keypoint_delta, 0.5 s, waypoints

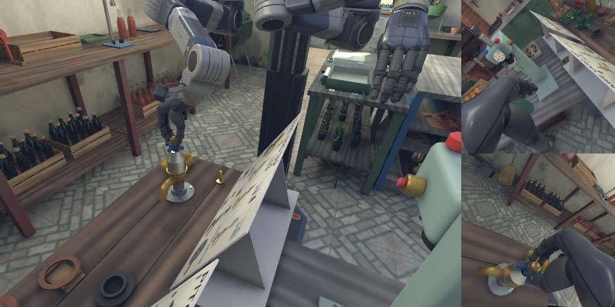R -135 352 586, 1 100 0, -78 0 63, 16, tips 15 30 125, 24 61 126, 6 62 125, -10 40 66, -21 39 60. L 308 172 520, 0 100 0, 41 0 91, 96, tips 15 12 123, 21 -106 124, 4 -106 125, -13 -107 122, -28 -104 102. Base. Camera 546, 2 56 83, 100 -4 0

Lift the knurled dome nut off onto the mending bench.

R501501499490499519508499484t502519493i498489497m499492497r500500495l501501495 L500500500 B500500500
